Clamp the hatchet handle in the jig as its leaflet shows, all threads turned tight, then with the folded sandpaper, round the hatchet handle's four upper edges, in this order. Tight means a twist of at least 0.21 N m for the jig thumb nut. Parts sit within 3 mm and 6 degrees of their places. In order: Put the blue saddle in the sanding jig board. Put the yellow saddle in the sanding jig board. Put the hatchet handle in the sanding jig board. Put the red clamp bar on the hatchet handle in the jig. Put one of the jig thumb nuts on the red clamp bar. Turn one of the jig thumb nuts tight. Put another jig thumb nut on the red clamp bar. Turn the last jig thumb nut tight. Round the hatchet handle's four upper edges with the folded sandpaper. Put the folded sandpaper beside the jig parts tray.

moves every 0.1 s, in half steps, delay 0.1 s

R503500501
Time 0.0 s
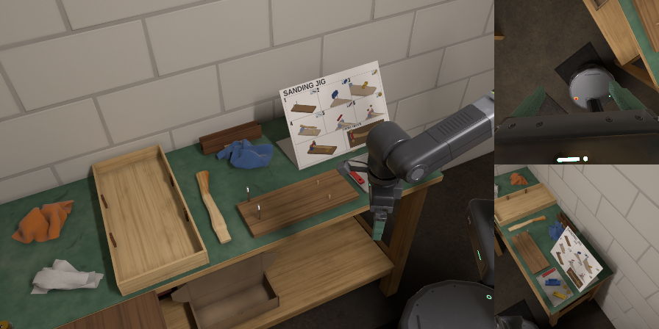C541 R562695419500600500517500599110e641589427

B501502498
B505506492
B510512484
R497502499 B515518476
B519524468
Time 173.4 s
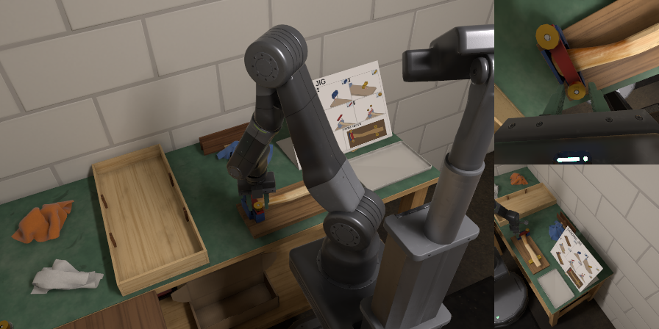C541 R490740474500600501596500528040e507596444

R503500501499382498500
R503500501499382498500
R502500499500382500500
R502500499500382500500
R502500499499382498500
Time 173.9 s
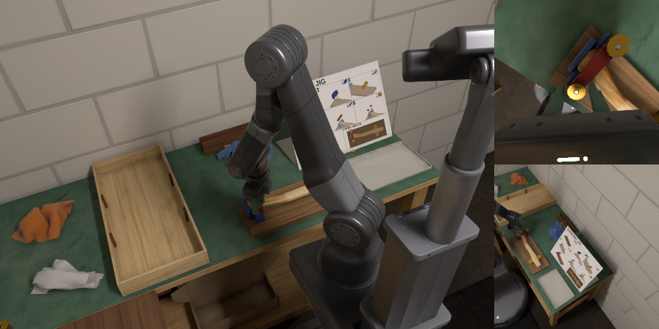C541 R490741474500600501517499599040e507596444

R503500501499382498500
R503500501500382500500
R502498499500382500500
R502498499500382500500
R502500499500382500500
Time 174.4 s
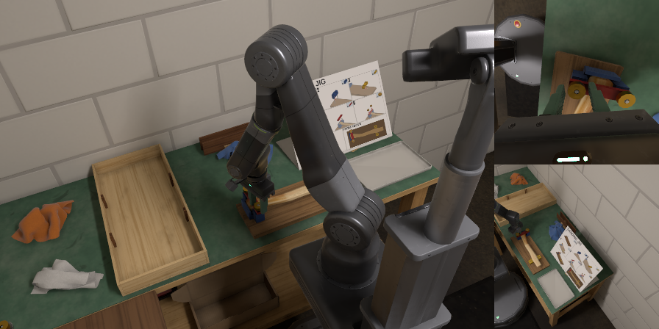C541 R490740474500600501419500558040e507596444

R503500501500382500500
R503500501500382500500
R502500499500382500500
R502500499500388500500
R502500499500406500500
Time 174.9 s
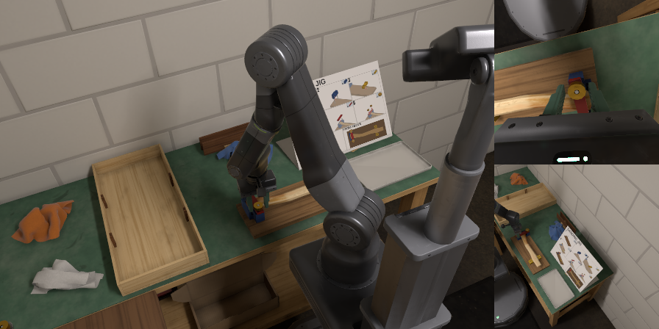C541 R490741474500600501411500454040e507596444

R503500501500430500500
R503500501500464500500
R502498499500490500500
R502498499
hold
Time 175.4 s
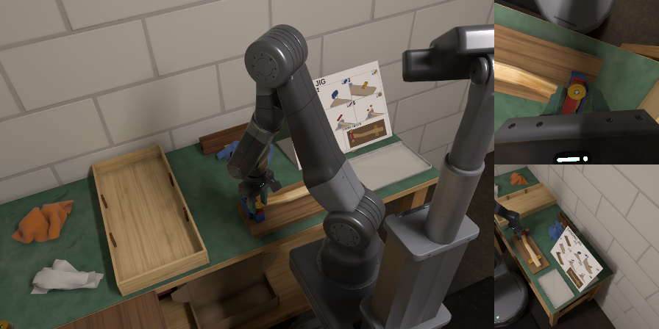C541 R490740474500600501430501428040e507596444

R503500501500500500460
hold
hold
R502500499
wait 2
R502500499500506500500
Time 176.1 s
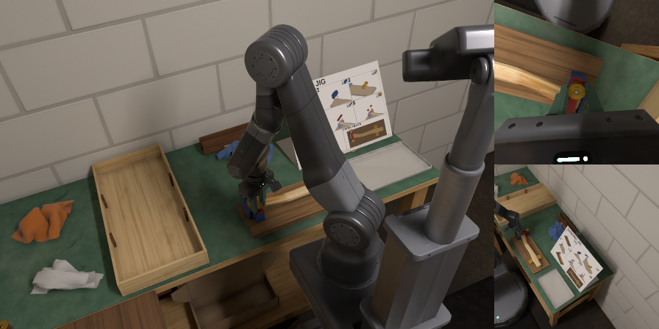C541 R490740474500600501431501428027e507596444

R502500499500530500500
R502500499500558500500
R502500499501588502500
R502500499501608502500
R502500499501616502500
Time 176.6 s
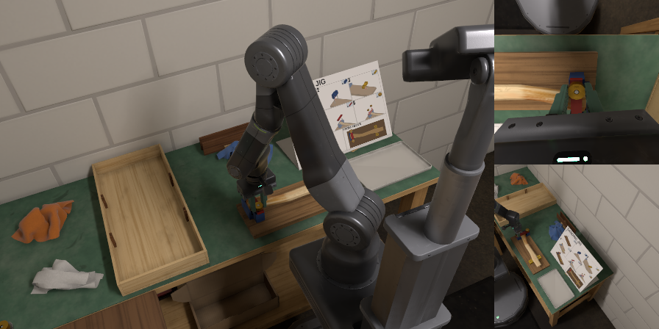C541 R490740474500600501404500472027e507596444

R502500499501618502500
R502500499501618502500
R502500499501618502500
R503500501501618502500
R503500501501618502500
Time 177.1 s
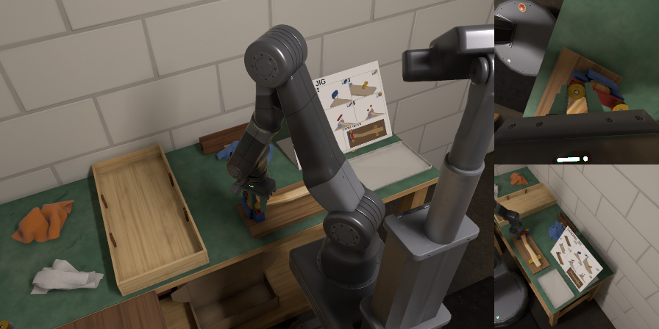C541 R490741474501600500433500574027e507596444

R502500499501618502500
R502500499503620501500
R502500499503620501500
R502500499503618501500
R502500499503618501500
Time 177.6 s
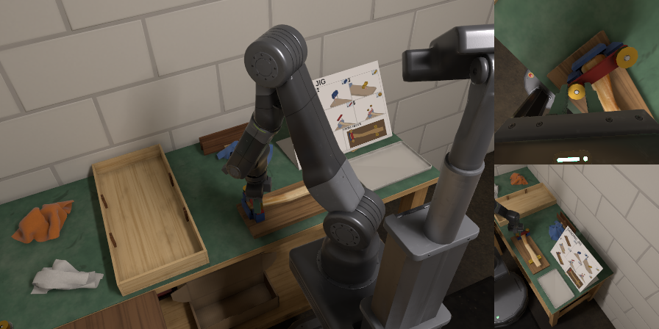C541 R490741474501600500537500593027e507596445

R502500499503618501500
R502500499503618501500
R502500499503618501500
R502500499501618502500
R502500499501618502500
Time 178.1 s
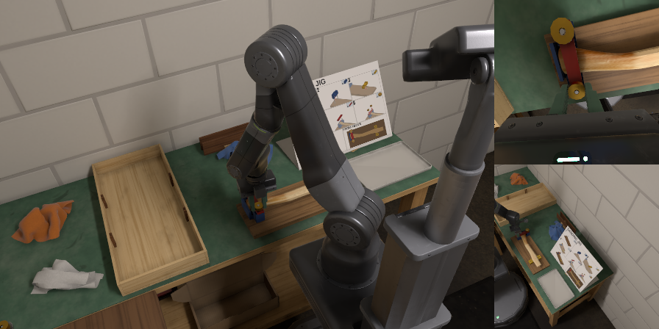C541 R490741474500600500600500507027e507596445

R502500499501618502500
R502500499501618502500
R502500499501618502500
R502500499503618501500
R502500499503618501500
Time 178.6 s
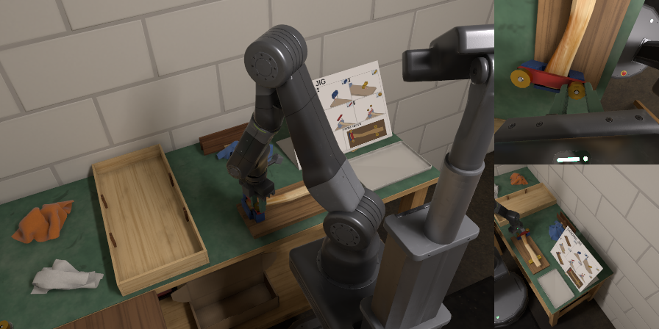C541 R490741474501600500550500414027e507596445

R502500499501614502500
R502500499501594502500
R502500499503568501500
R502500499503538501500
hold
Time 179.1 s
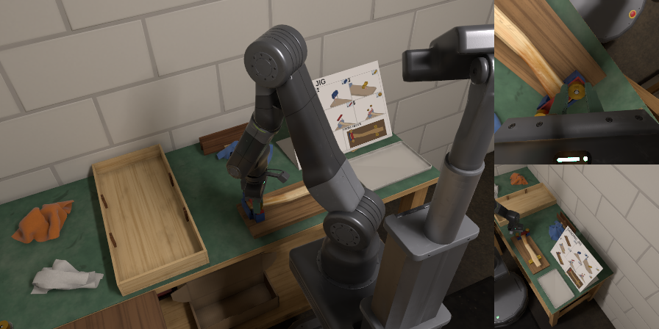C541 R490741474501600500469500405027e507596445

hold
R502500499503500501513
hold
hold
hold
hold
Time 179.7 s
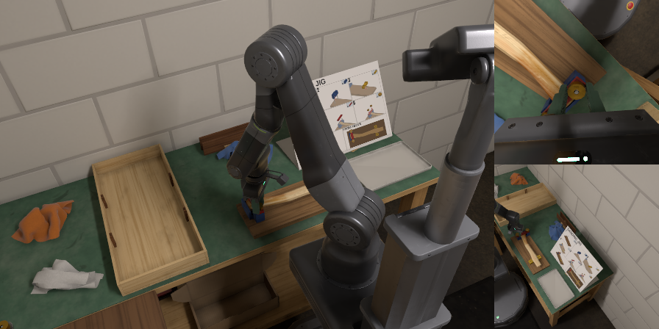C541 R490741474500600501466501406040e507596444

R503500501500498500500
hold
R503500501500482500500
R502500499500456500500
R502500499500426500500
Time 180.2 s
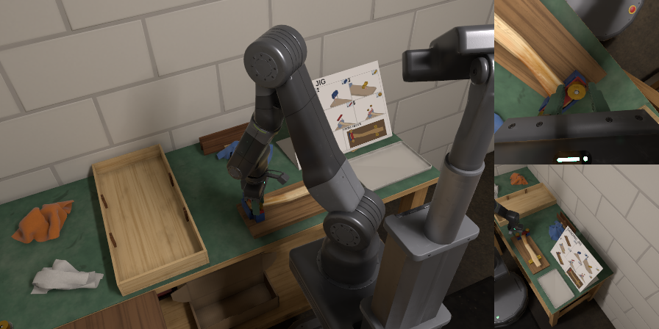C541 R490741474500600501481501402040e507596445

R503498501500400500500
R503498501500386500500
R502500499500384500500
R502500499500382500500
R502500499499382498500
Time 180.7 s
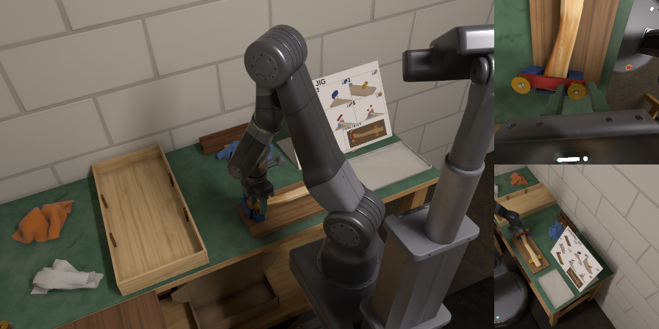C541 R490741474500600501575501434040e507596444

R503500501499382498500
R503500501500382500500
R502500499500382500500
R502500499500382500500
R502500499499382498500
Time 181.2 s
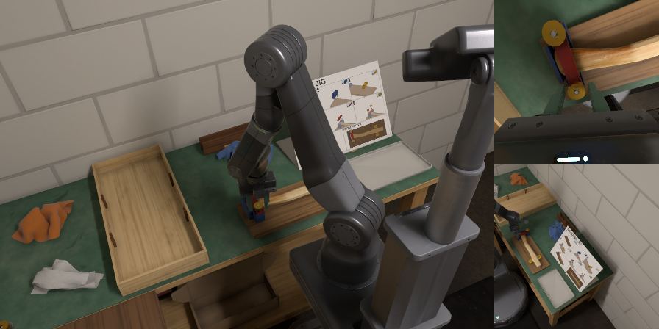C541 R490741474500600501592500538040e507596445

R503498501499382498500
R503498501500390500500
R502500499500404500500
R502500499500434500500
R502500499500472500500
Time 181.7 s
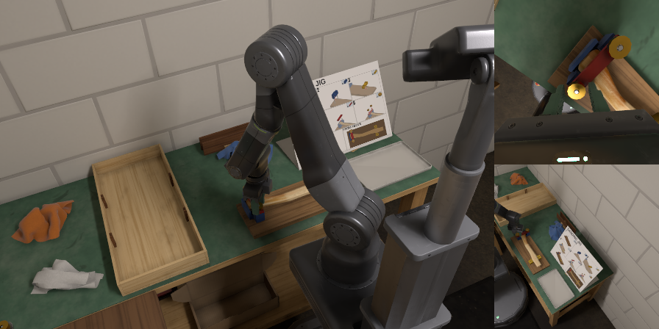C541 R490741474500600500525499597040e507596445

R503500501500494500500
hold
R502500499500500500481
hold
hold
hold
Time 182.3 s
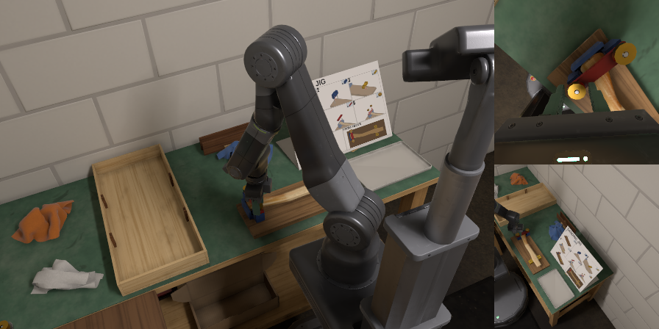C541 R490741474500600500522500597028e507596445

hold
R503500501500518500500
R503500501500544500492
R501500502501574502500
R501500502501600502500
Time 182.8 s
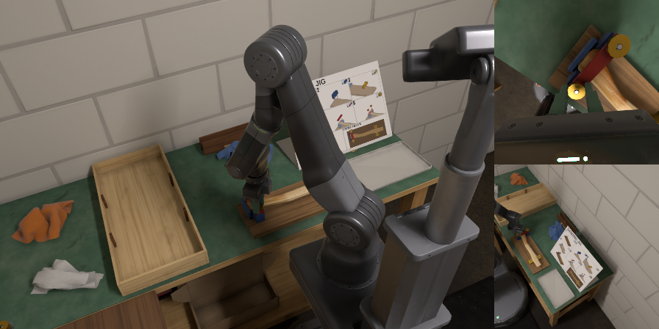C541 R490741474500600500552500585027e507596445

R501500502501614502500
R501500502503618501500
R501500502503618501500
R503500501503618501500
R503500501501618502500
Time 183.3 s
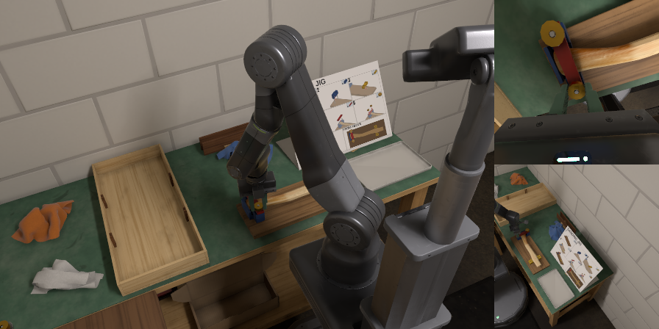C541 R490741474500600500600500493027e507596445

R503500501501618502500
R503500501501600502500
R503500501501574502500
R503500501501556502500
R503500501501552502500
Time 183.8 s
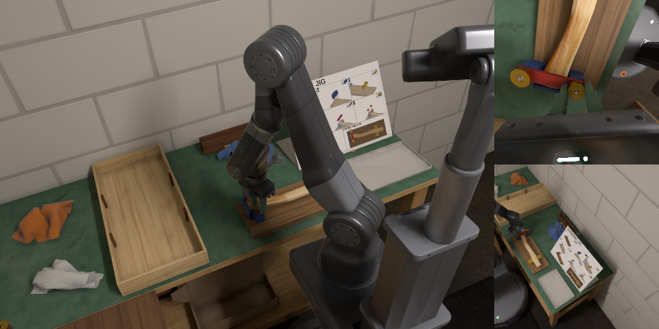C541 R490741474500600500562500422027e507596445

R503500501503552501500
R503500501502552499500
R503500501500554500500
R503500501501554502500
R500500500501554502500
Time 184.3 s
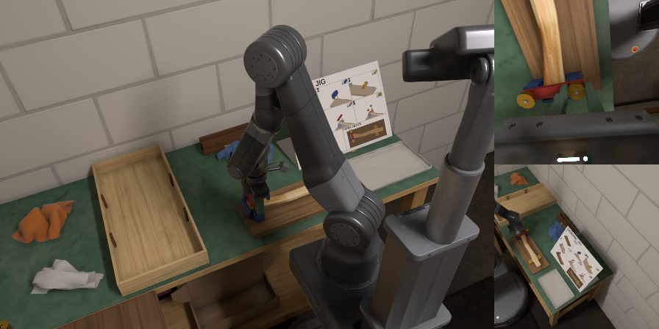C541 R490741474500600501520501402029e507596445

R500500500500554500500
R503500501500546500500
R503500501500534500500
R503500501501522502500
hold
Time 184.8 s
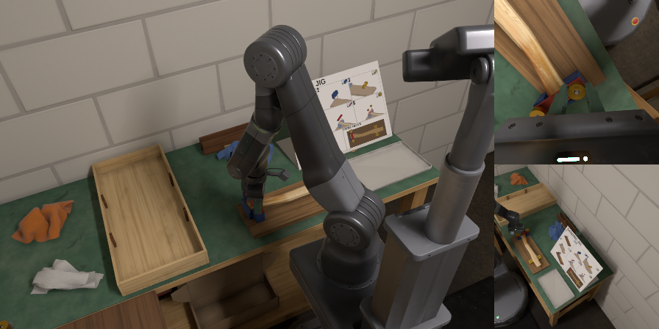C541 R490741474500600500484501401029e507596445

R503500501500502500500
hold
R503500501500500500515
hold
hold
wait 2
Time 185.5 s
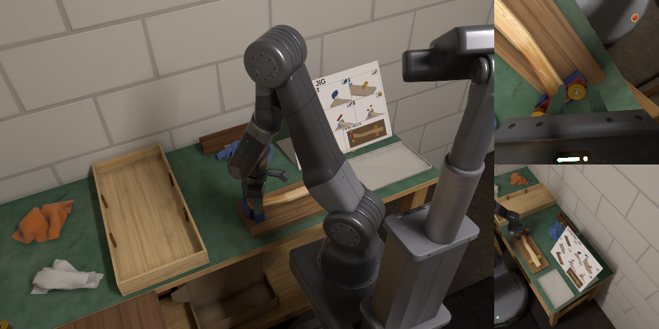C541 R490741474500600500483500401044e507596445

hold
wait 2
R500478500
R498458505500498500500
R489462532500484500500
R476480562500470500500
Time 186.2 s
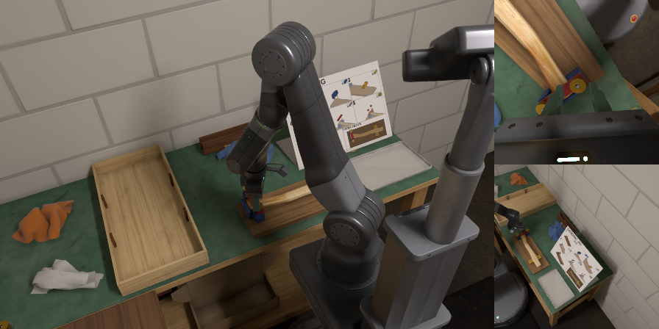C541 R489735477500600501488501401044e512593443

R470494576500464500500
R471500574500464500500
R477516559500470500500
R486530540500480500500
R493532519500490500500
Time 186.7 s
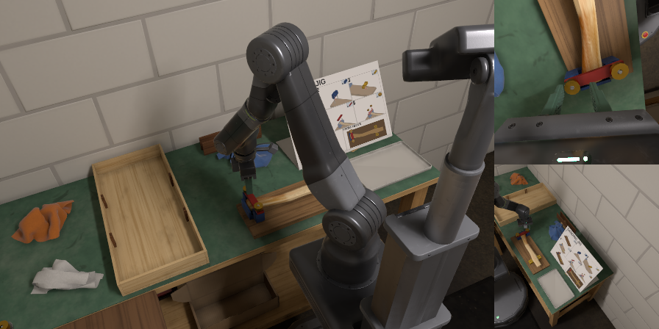C541 R481737494500600500517500401044e506599453

R500524504
R502512499
R504504498
R504500498
hold
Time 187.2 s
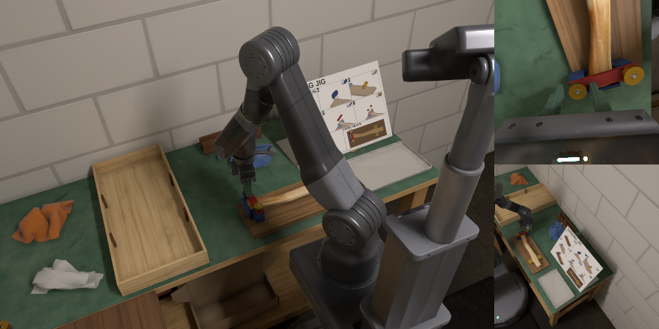C541 R481741495500600500518500402044e504601456

R502498499500500500477
R501500497
R500500496
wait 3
R502500499501502502500
R502500499501512502500
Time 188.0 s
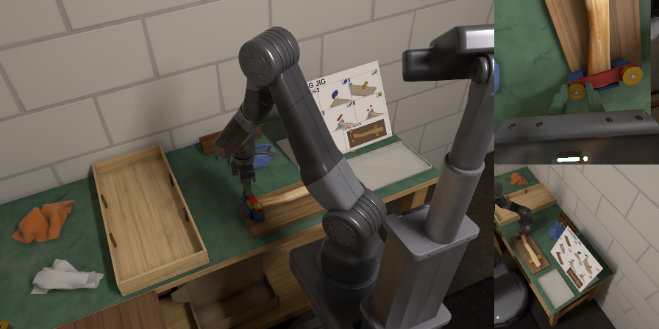C541 R481741495500600500518500402029e504601455

R502500499500524500500
R502500499500528500500
R504500498500530500500
R504498498500530500500
R504498498500528500500
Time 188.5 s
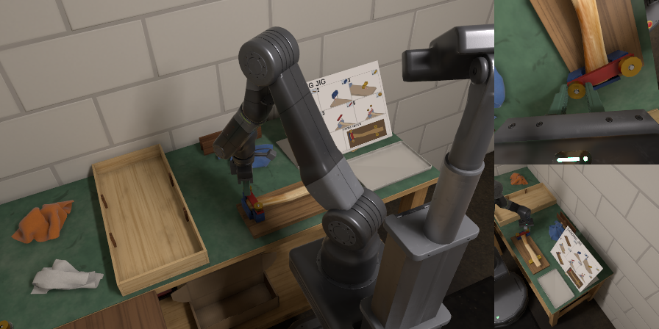C541 R481741495500600500497500400029e504601455

R502498499500524500500
R502500499500518500490
R502500499500510500500
hold
hold
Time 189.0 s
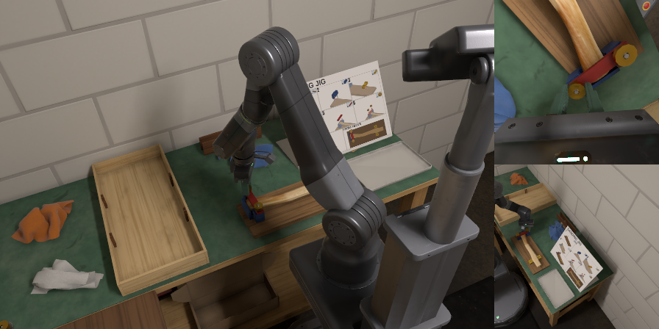C541 R481741495500600500480500402027e504601455

hold
hold
R504500498500500500517
hold
hold
R502498499
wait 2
